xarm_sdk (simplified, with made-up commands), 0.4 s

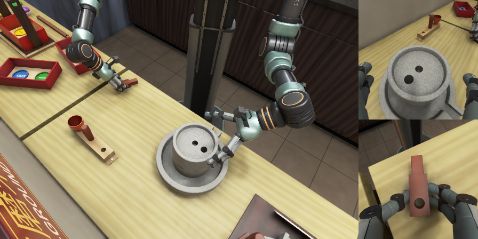R 211 -364 803, -29 40 -87, 80 59 0, 25, tips 0 -20 146, 12 22 147, -12 22 147. L 518 39 965, 13 -80 -59, -99 -16 -1, 126, tips 0 83 141, 12 -82 142, -12 -82 142. Base. Camera 849 -16 1491, -58 -7 -81, -17 99 4
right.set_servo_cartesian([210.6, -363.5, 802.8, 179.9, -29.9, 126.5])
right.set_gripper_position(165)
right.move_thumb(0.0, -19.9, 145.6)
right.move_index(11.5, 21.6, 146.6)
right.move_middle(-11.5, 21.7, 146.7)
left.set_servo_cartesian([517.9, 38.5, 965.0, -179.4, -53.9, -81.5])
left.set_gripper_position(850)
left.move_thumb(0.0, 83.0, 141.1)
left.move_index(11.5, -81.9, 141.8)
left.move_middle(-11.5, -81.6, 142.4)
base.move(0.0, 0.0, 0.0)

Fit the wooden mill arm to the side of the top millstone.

right.set_servo_cartesian([216.3, -360.5, 822.7, 180.4, -30.0, 124.9])
right.set_gripper_position(59)
right.move_thumb(0.0, 4.4, 134.5)
right.move_index(11.5, 1.0, 139.4)
right.move_middle(-11.5, 1.0, 139.4)
left.set_servo_cartesian([517.7, 38.7, 965.1, -179.4, -54.0, -81.5])
left.move_thumb(0.0, 83.8, 140.8)
left.move_index(11.5, -82.0, 141.7)
left.move_middle(-11.5, -82.0, 142.2)
base.move(-0.1, 0.0, 0.0)
